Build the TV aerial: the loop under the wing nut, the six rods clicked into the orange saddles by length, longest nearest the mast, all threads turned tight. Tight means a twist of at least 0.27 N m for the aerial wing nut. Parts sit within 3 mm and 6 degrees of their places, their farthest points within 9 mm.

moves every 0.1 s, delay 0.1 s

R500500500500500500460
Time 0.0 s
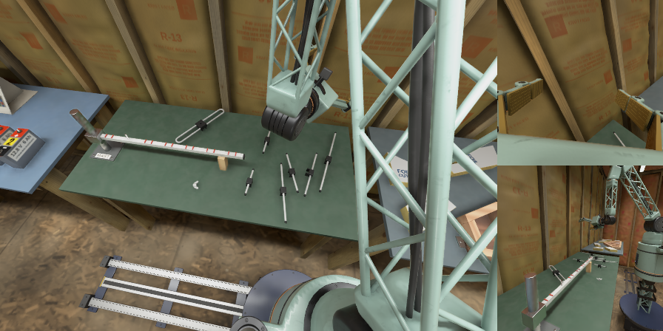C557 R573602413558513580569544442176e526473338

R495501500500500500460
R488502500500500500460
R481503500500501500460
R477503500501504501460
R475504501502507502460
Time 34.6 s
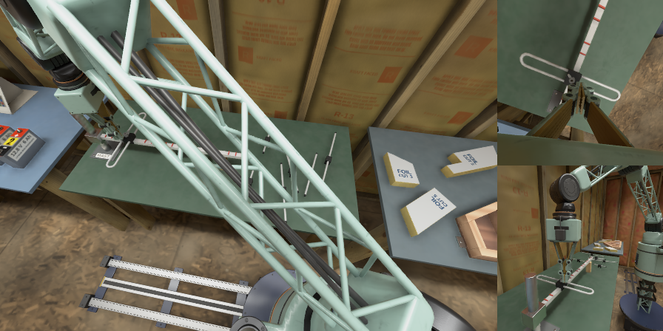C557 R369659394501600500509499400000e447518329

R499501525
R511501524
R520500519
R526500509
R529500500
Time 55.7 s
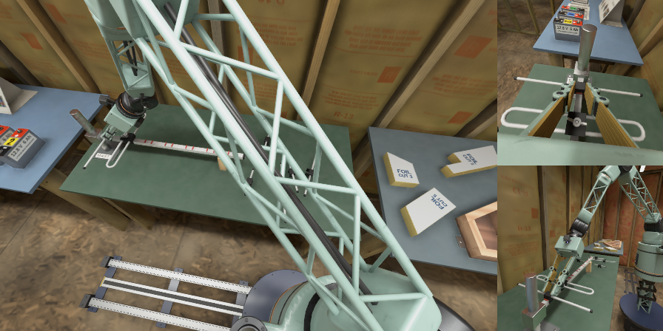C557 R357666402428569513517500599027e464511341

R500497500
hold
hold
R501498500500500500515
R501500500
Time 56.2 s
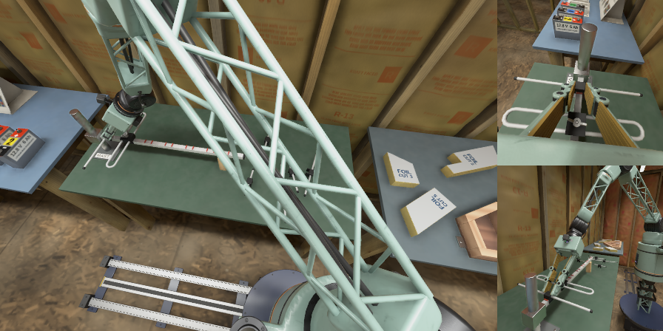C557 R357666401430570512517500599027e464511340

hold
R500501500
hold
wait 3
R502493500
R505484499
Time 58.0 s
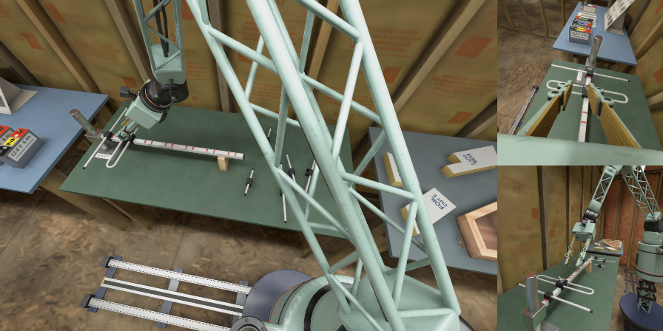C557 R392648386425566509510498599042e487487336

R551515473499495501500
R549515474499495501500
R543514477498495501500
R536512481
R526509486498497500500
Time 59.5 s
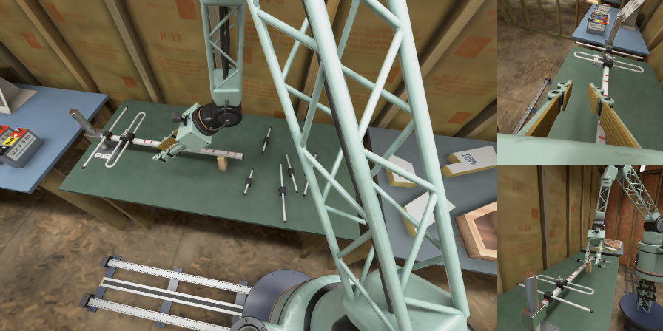C557 R422657370423564502502500600042e501488344

B501465501
B501458501
B500452501
B500446500
B501441501
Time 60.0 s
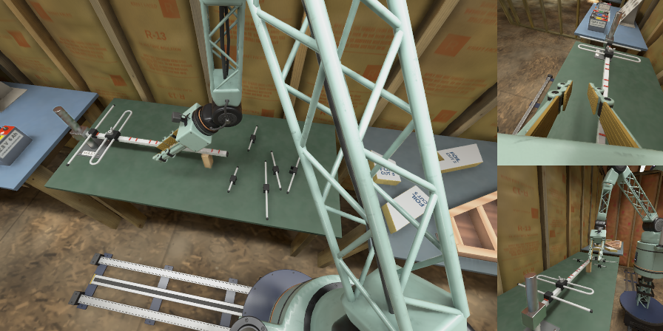C557 R422657370423564502502500600042e503488344

B501436501
B500433501
B500431501
B500429501
B500428501
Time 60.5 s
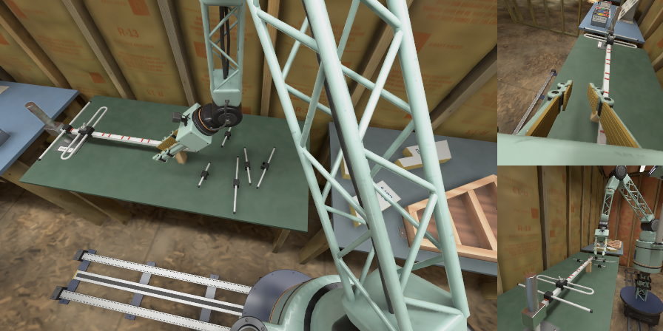C557 R422657370423564502502500600042e504488344

B500429501
B501431501
B501433500
B500436500
B499441501
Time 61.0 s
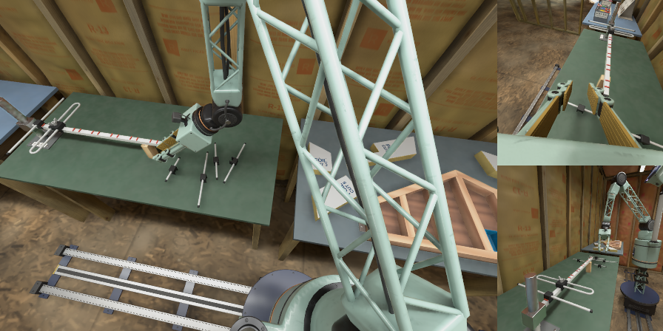C557 R422657370423564502502500600042e503488344

B500446501
B501452501
B500458500
B499465500
B500472500
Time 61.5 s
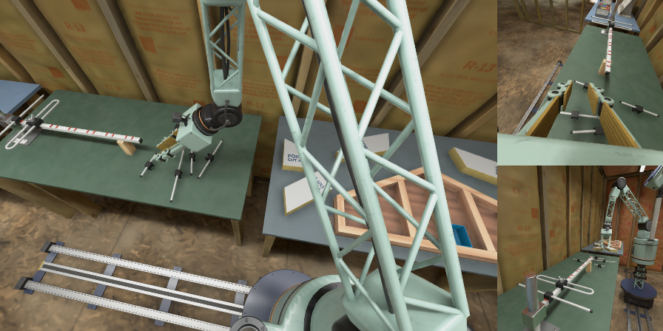C557 R422657370423564502502500600042e501488344

B501480501
B500488500
hold
hold
hold
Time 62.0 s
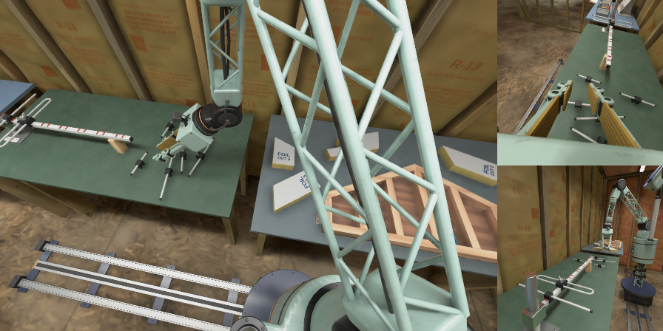C557 R422657370423564502502500600042e500488345

hold
hold
hold
R501509500
R502519501
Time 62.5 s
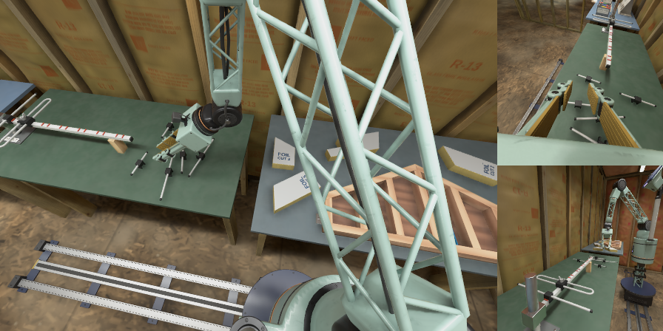C557 R422658370423564502502500600042e500489345

R502534503
R503543503
R504547503500501500500
R504543502
R501531501
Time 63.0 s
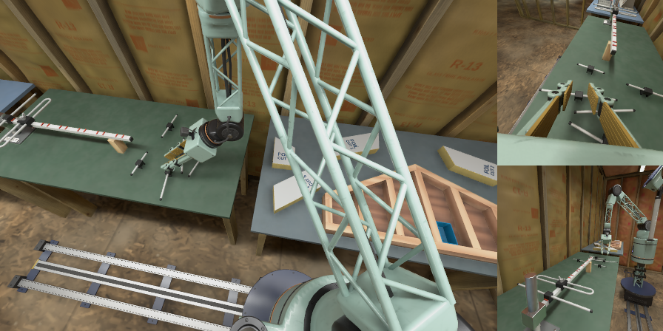C557 R424676371423564501502500600042e496503356

R499520501
R498509500
hold
hold
hold
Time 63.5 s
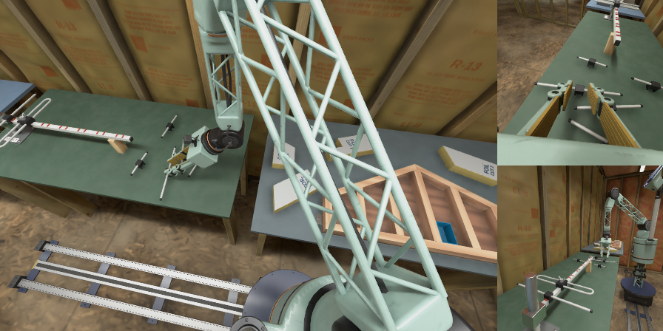C557 R423683372423564502502500600042e493512361

R499505500500500499500
R497510500
R495514500
R495513500
R497511500
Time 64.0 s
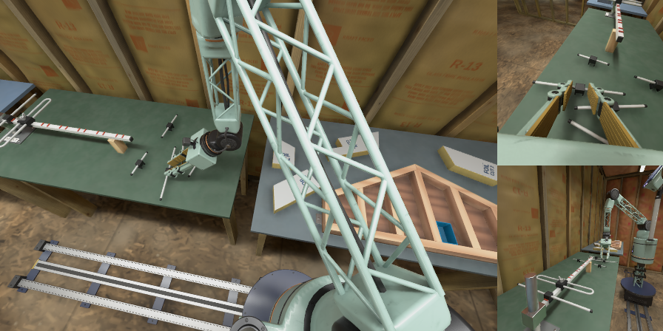C557 R422688371424565502502500600042e490516363

R498507501
hold
R499501500
R500501500500501499460
R500501500500500499460
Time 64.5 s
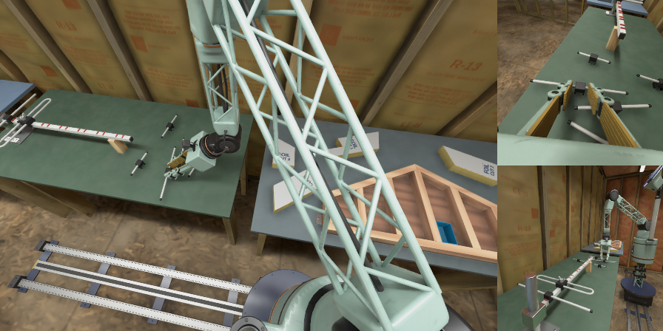C557 R421690372424565502503500600042e489518363

R500500500500500500460
R500500500500500500461
hold
hold
hold
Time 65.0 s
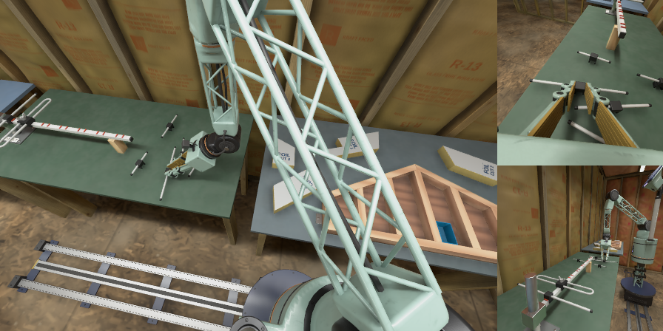C557 R421690372424565502503500600027e489517363

hold
R500493500
R499484500
R498471500
R494462502
R486456504500501500500
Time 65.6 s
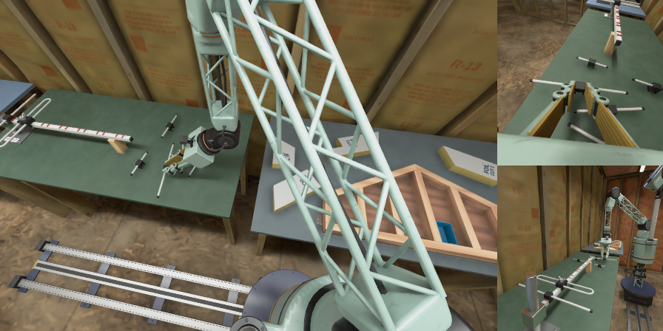C557 R420680372424565503503500600027e491508357

R476455507
R465462511500501500500
R457469515500502500500
R450479517
R448484517501502501500
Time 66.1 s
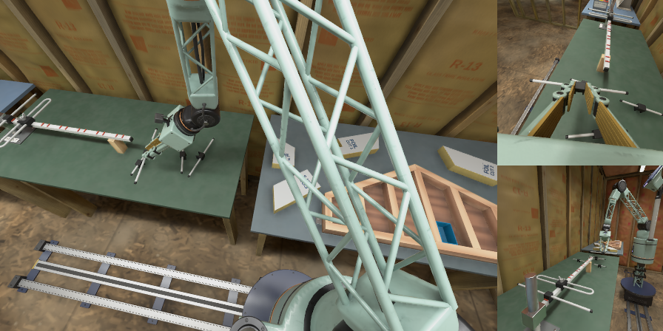C557 R402662378425566503505501600027e487494343

R447488518501503502500
R447490518501503502500
R447491518
R447493519501503501500
R446493519
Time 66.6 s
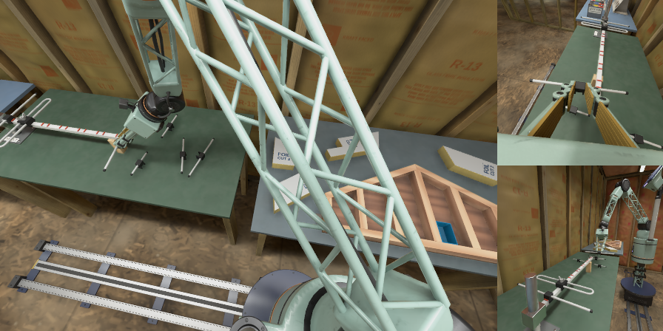C557 R374657387425566505507501600027e475498338

R446494519502503501500
R446494519502503501500
R447495518
R446496519501503502500
R446496518501503502500
